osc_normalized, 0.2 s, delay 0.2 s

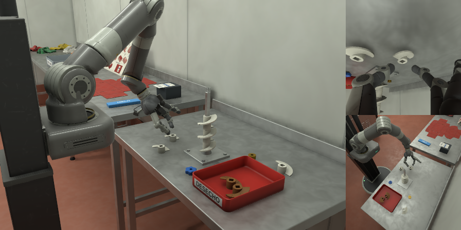R 530 248 68, 45 -37 -81, 71 70 8, 43, tips 0 -35 176, 30 124 157, 0 32 178, -30 125 157. Camera -141 -956 610, 47 82 -33, 86 -50 -1

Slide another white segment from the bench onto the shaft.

[0.032, -0.027, -0.099, -0.002, 0.001, 0.012, 0.42, 0.000, 0.000, 0.000, 0.000, 0.000, 0.000, 0.000, 0.000, 0.000, 0.000, 0.000, 0.000]
